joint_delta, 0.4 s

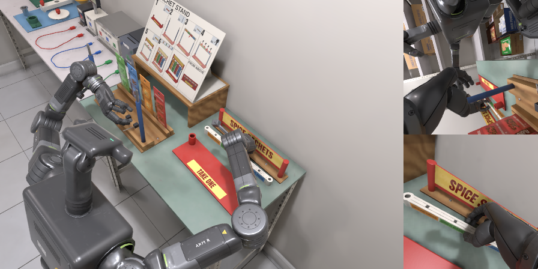R joints 118 26 -101 80 74 -60 67, 687 -72 35, 1 17 -98, 100 -4 0, 23, tips 16 28 125, 24 66 126, 6 66 125, -10 40 66, -21 39 60. L joints 57 64 2 114 132 -89 -98, 415 250 184, 62 -55 -56, 67 75 0, 46, tips 15 -17 124, 23 -77 125, 6 -78 125, -10 -40 66, -21 -39 60. Torso joints 128. Base. Camera 13 -479 1003, 49 44 -75, 71 -70 5

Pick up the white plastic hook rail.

R492499486503491516512479t500503500i500496500m500496500r500500500l500500500 L497499501500499500498501t500500500i500500500m500500500r500500500l501500499 T501 B500500500
